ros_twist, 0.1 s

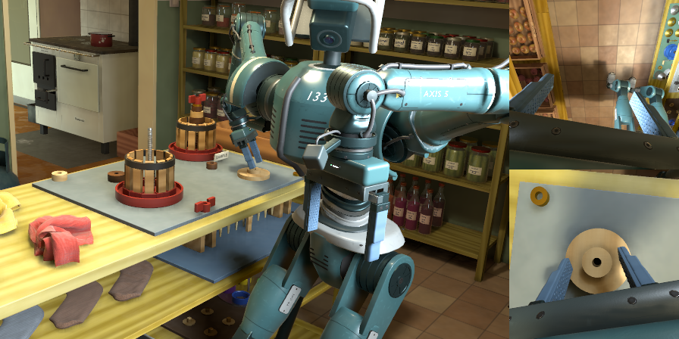R -215 -554 859, -25 34 -91, 81 58 0, 66. L 410 430 1100, 0 0 -100, 0 -100 0, 110. Base. Camera 1024 998 1446, -60 -75 -29, -79 61 6

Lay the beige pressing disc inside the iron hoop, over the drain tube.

right_twist: {linear: {x: 0.004, y: -0.003, z: -0.046}, angular: {x: 0.00, y: 0.00, z: 0.00}}
right_gripper: {position: 0.066}
left_twist: {linear: {x: 0.000, y: 0.000, z: 0.000}, angular: {x: 0.00, y: 0.00, z: 0.00}}
left_gripper: {position: 0.110}
cmd_vel: {linear: {x: 0.000, y: 0.000}, angular: {z: 0.00}}
